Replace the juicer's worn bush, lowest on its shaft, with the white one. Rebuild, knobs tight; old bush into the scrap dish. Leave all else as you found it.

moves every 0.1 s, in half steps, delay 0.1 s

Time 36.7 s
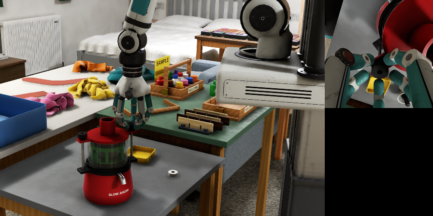C519 R481631592500600501453500588035t500475647i524492647m515521646r485521646l476492647e518474580

R502498500498604500500
R502498502500604500500
R504500502500606500500
R502500500500606500500
R502500500500606500500
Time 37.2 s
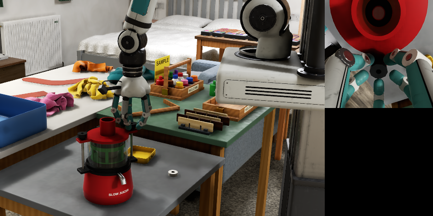C519 R481631592500600500546500589035t500475647i524492647m515521646r485521646l476492647e518474580

R502498500500606500500
R502498500500606500500
R500498500500606500500
R500500500500598500500
R500500500502562500500
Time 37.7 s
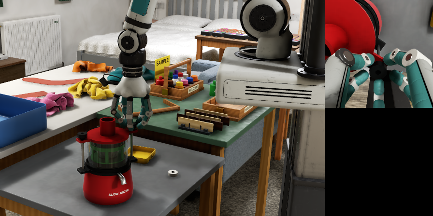C519 R481631592500600500599500512035t500475647i524492647m515521646r485521646l476492647e518474580

R502498500502524500500
R502498500
hold
Rt500502500i498500500m499499500r501499500l502500500
Rt500505500i495501500m498497500r503496500l505501500
R502498500500498500500t500505500
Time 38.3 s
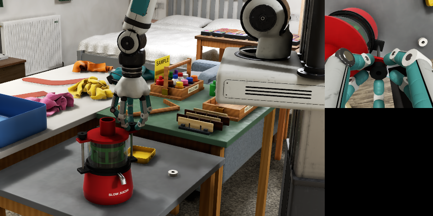C519 R481631592500600500599500484034t500476647i524492647m515521646r485521646l476492647e517474579

Rt500505500i495502500m497497500r503496500l505502500
R502498502500496502500t500500499i495502500m497497500r503496500l505502500
Ri499500500m497497501r500499500l501500500
R504500500498494500500t500505498i494502497m498496498r504495497l507502497
R502500500498486500500t500514494i483505490m492488491r511486490l518506489
